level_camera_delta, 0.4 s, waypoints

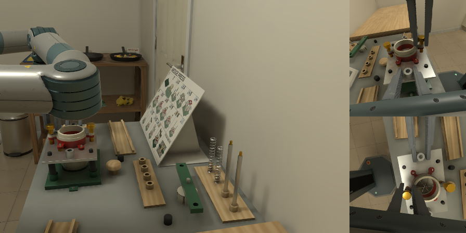R -365 370 880, -3 100 6, 100 3 -7, 23. L -331 407 977, 20 56 -80, -97 1 -24, 30. Base. Camera 1326, 1 35 94, 100 -4 0

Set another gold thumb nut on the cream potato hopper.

R498497498499500501494 L500500500500500500493 B500500500
